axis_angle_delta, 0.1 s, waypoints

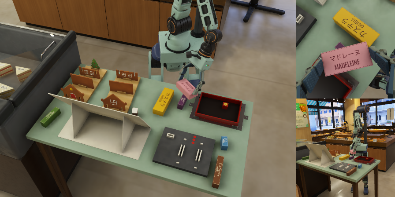R 379 15 123, 21 -38 -90, -87 -49 0, 112. Base. Camera 1454 -210 1180, -68 1 -73, 3 100 -1

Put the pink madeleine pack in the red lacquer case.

position: 0.5 4.8 -0.3; rotation: 0.01 -0.02 1.00 13.6; gripper: 10.3
base: 0.0 0.0 0.0
